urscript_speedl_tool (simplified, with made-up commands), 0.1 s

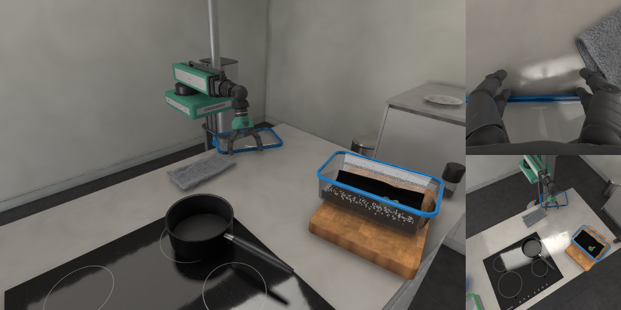R 37 572 1038, 8 93 -35, -98 1 -22, 118, tips 19 -67 147, 18 67 147, -18 67 147, -18 -67 147. Camera 1495, -1 50 87, 100 3 0

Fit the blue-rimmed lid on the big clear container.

speedl(in_tool([0.055, -0.045, 0.000, 0.30, 0.20, -0.16]), a=5)
rq_move(20)
set_thumb([0.000, 0.031, 0.000])
set_index([0.000, -0.032, 0.001])
set_middle([0.000, -0.030, 0.000])
set_ring([0.000, 0.034, 0.000])
